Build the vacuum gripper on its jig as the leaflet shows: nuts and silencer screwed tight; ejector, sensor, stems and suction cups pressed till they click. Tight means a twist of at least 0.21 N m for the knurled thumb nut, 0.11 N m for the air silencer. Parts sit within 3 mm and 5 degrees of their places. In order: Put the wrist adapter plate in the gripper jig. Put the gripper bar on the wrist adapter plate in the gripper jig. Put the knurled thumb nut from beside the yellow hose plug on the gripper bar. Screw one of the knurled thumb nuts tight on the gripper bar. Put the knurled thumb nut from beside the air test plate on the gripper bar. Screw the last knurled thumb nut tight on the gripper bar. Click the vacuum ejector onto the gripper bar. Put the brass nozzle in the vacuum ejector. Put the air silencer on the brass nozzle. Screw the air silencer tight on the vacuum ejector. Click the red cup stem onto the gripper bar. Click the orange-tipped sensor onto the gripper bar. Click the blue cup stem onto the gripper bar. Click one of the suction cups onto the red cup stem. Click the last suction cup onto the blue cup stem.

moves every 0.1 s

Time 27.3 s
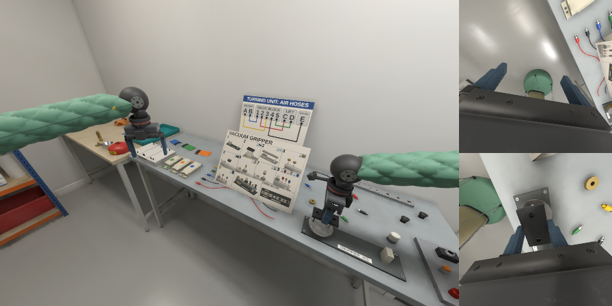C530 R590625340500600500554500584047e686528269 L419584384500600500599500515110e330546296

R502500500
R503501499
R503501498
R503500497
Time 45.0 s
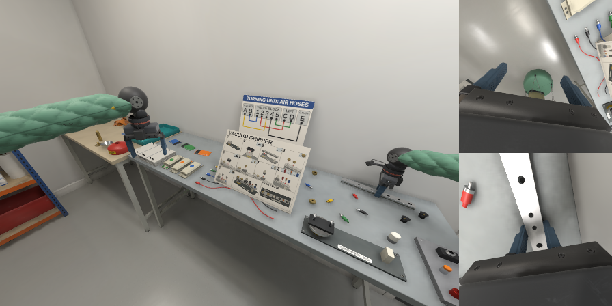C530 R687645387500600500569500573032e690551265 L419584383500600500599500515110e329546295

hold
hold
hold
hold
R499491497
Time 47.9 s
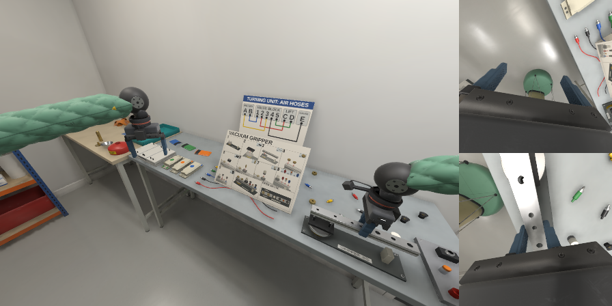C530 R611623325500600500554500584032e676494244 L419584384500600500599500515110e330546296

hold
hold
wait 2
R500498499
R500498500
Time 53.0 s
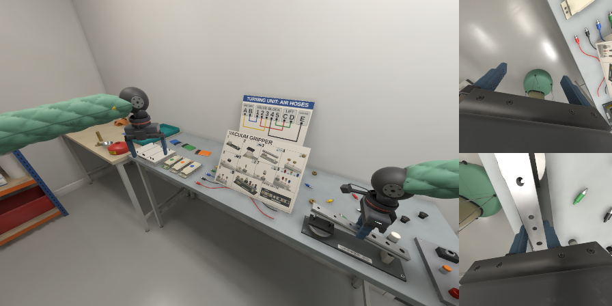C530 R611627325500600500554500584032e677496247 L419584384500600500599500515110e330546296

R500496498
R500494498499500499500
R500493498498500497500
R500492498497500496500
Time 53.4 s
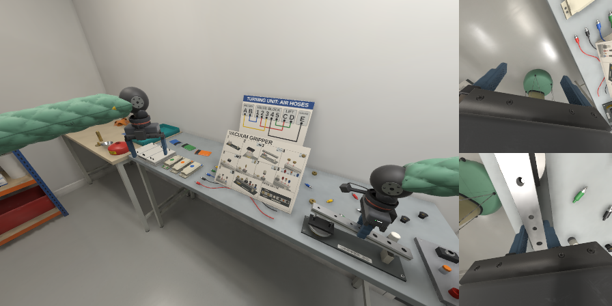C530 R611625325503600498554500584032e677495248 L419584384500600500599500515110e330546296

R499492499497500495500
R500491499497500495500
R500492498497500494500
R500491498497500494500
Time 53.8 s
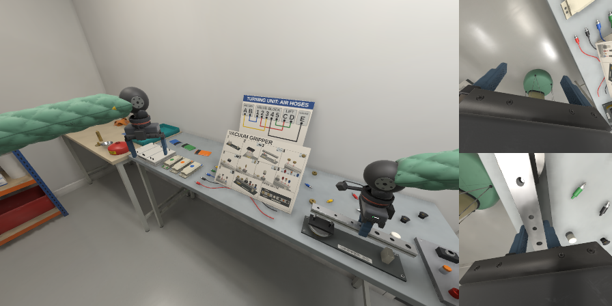C530 R612623325511599494554500584032e676494251 L419584384500600500599500515110e330546296

R499493498497500496500
R499497499498500498500
R499502499
R500504499
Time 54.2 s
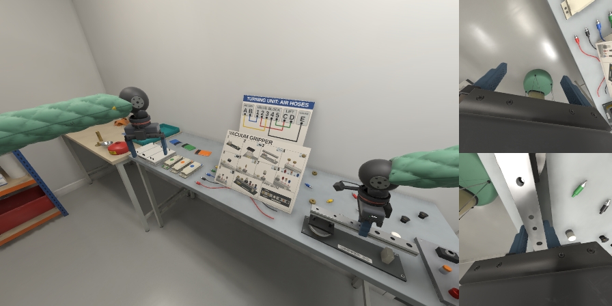C530 R612623325514599491554500584032e675495255 L419584384500600500599500515110e330546296

R500503499
R499503498
R499503498
R499504499
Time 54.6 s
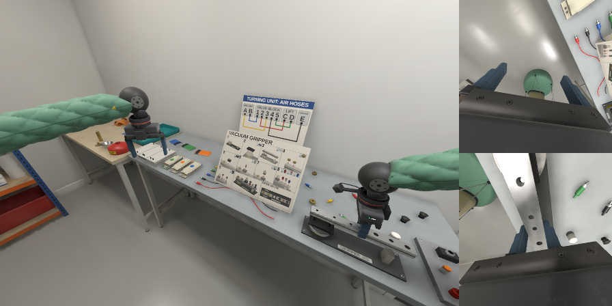C530 R612625325513599491554500584032e676496256 L419584384500600500599500515110e330546296

R499504499
R499497499500500500500
hold
hold
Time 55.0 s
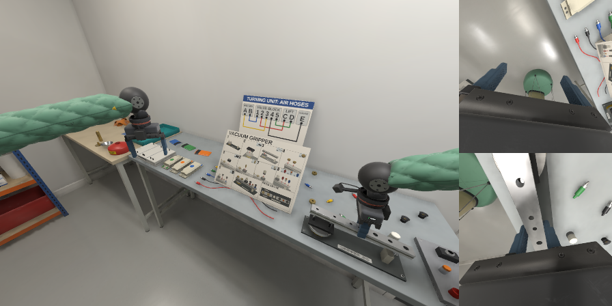C530 R611625325513599492554500584032e676496256 L419584384500600500599500515110e330546296

hold
hold
hold
R500497499500499499500
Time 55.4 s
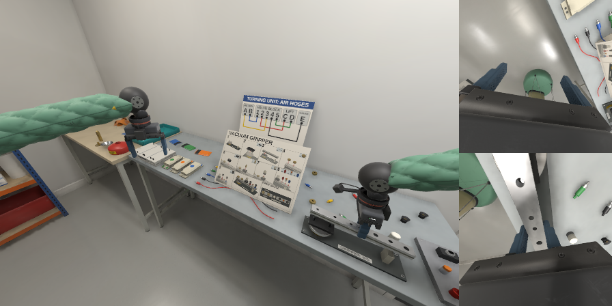C530 R612625325513599491554500584032e676496255 L419584384500600500599500515110e330546296

hold
R499498499
hold
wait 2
R499496498
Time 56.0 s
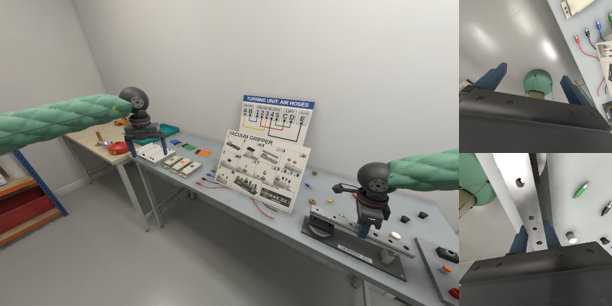C530 R612625325514599491553500585032e676496256 L419584384500600500599500515110e330546296

R499495499
R500494499500500499500
R500493499498500497500
R499494498498500496500
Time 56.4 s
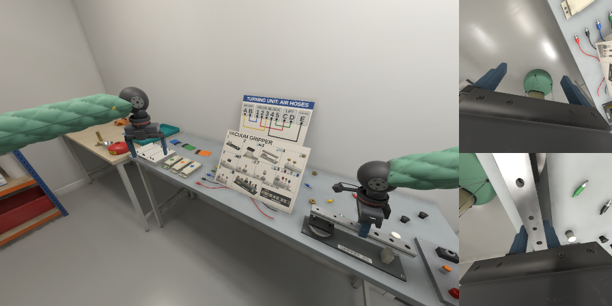C530 R612624325515598491553500585032e675496257 L419584384500600500599500515110e330546296

R499498499
R499502498
R500503498
R500503498
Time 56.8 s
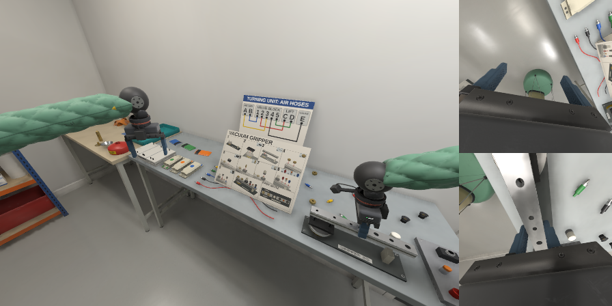C530 R612624324518598489553500585032e676496258 L419584384500600500599500515110e330546296

R500503499
R500504499
R499505499
R499505499
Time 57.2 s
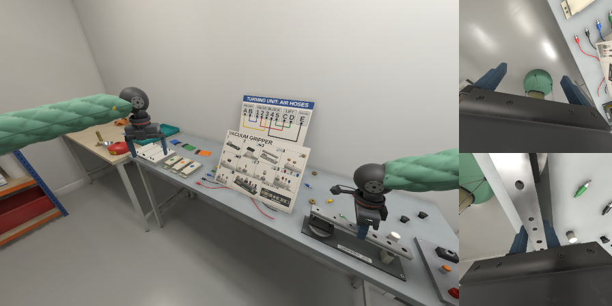C530 R612627325517598490553500585032e676498260 L419584384500600500599500515110e330546296

R499496499500500500500
hold
R499495499500500499500
hold
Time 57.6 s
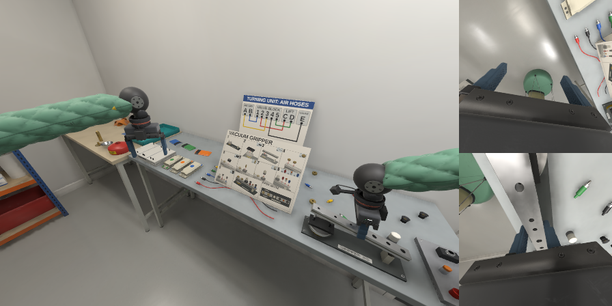C530 R612626325517598489553500585032e676498259 L419584384500600500599500515110e330546296

hold
hold
R501495499498501497500
R501493498497501494500
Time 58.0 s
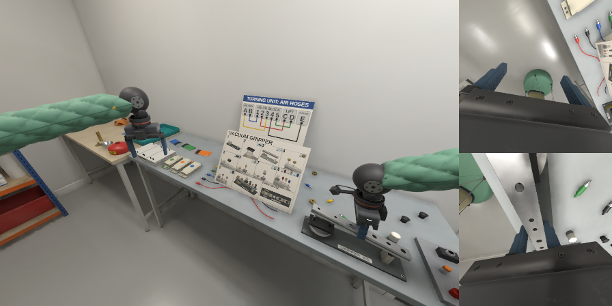C530 R612626325519598488554500584032e676498260 L419584384500600500599500515110e330546296

R500493499496500493500
R500493499496500494500
R500493499496500494500
R501493498497500495500
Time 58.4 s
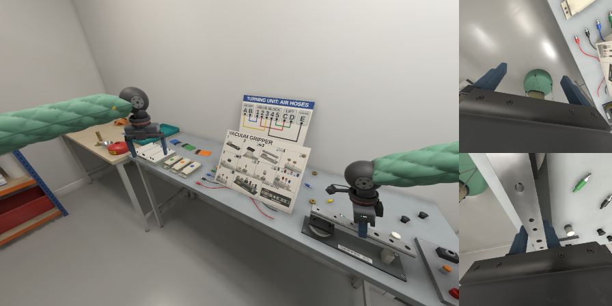C530 R612624324528595483554500584032e674497267 L419584384500600500599500515110e330546296

R500495498498500496500
hold
hold
hold
hold
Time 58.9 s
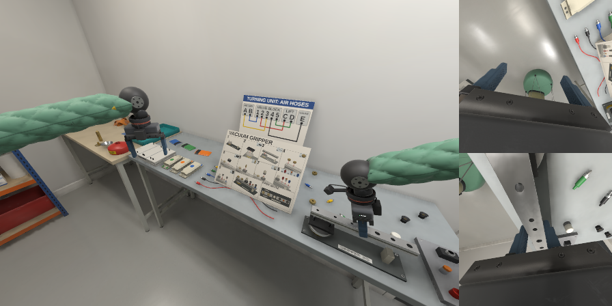C530 R612623324531593481554499584032e673496269 L419584384500600500599500515110e330546296

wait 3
R500499499501500501500
R500500499
R500500498
R499500498
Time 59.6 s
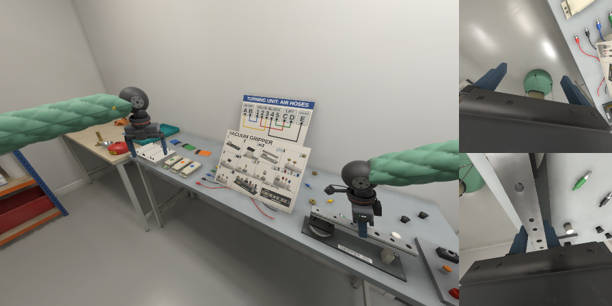C530 R613624324530594482554499584032e673497269 L419584384500600500599500515110e330546296

R499500499
R499501499
R500502499
R500503498
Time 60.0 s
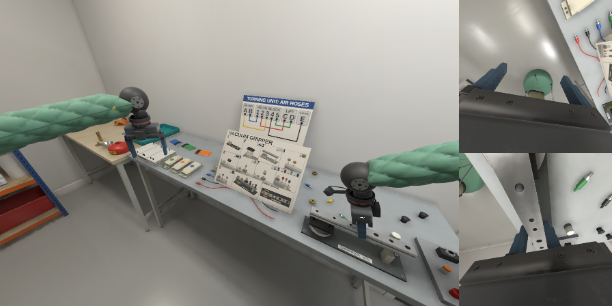C530 R612626324530594481554499584032e674498270 L419584384500600500599500515110e330546296

R500503498
R499503499
R499503499
R499503499
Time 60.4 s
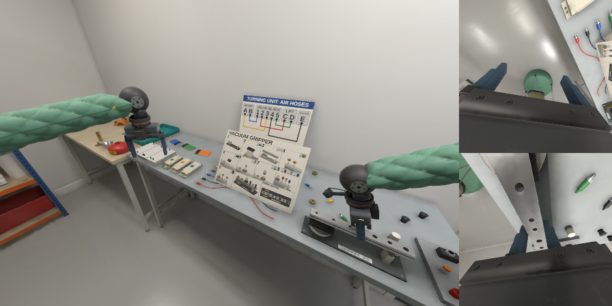C530 R612628324530594481554499584032e674500271 L419584384500600500599500515110e330546296

R499503499
R500503499
R500503498
R499503498
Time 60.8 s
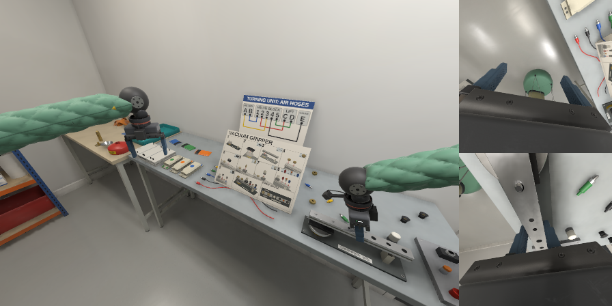C530 R613630324530594481554499584032e675501272 L419584384500600500599500515110e330546296

R499503498
R500503499
R500502499
R499501499
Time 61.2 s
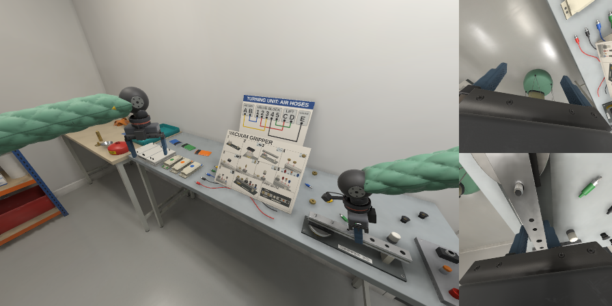C530 R613632324530594481554499584032e675503273 L419584384500600500599500515110e330546296

R499497499
hold
R500497498
hold
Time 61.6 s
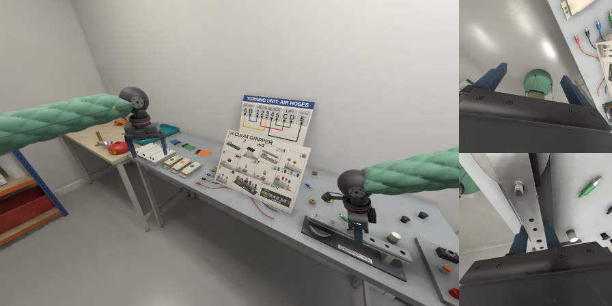C530 R612632324530594481554499584032e675503273 L419584384500600500599500515110e330546296

hold
hold
R500498499500500500512
hold
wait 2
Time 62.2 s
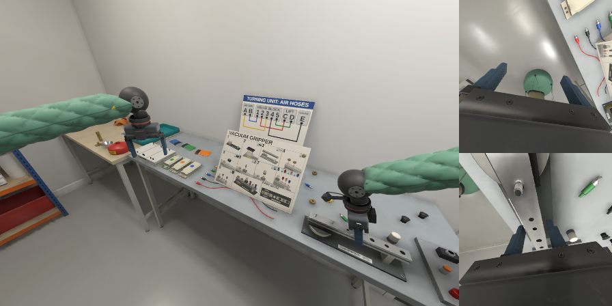C530 R613632324530594481554499584044e675503273 L419584384500600500599500515110e330546296

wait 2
R499493498
R499486499
R501481501500499500500
R504481505500498500503
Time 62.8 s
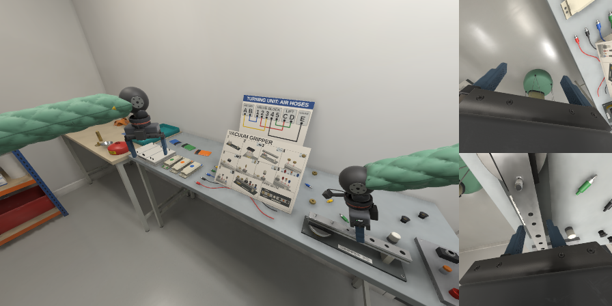C530 R613628325530594481554500584044e674500271 L419584384500600500599500515110e330546296

R508484516501494502500
R511489527502488504500
R511495537503481506500
R508501543503476507500
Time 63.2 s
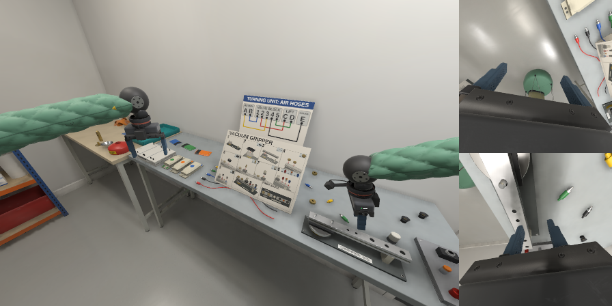C530 R616624333528595486543500590047e676500267 L420584384500600500599500515110e330546296

R501505548503472509500e511530513
R494509551502469511500e511537519
R485511547501469511500e509540525
R479512543501469511500e506539528
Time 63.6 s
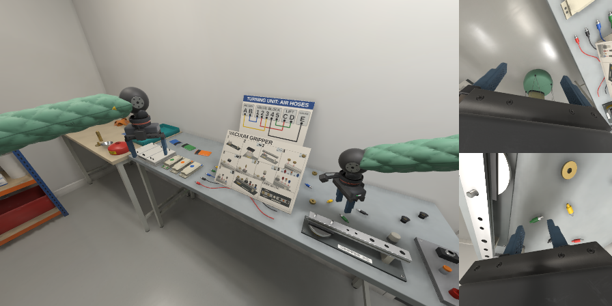C530 R616627353517598498504501600047e680513272 L419584384500600500599500515110e330546296

R477512536500473509500e496519534
R476512530499477508500e482497543
R475512525499481506500
R477511519500485505500e487506534
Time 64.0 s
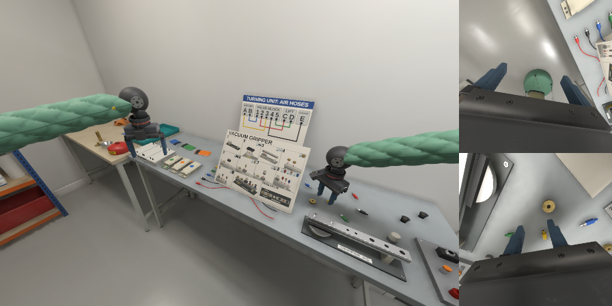C530 R606633369505600501466501594047e676515285 L419584383500600500599500515110e330546295

R482511514499489505500e491511528
R488507509499493503500e491505523
R491503505500496502500e491499518
R494501502
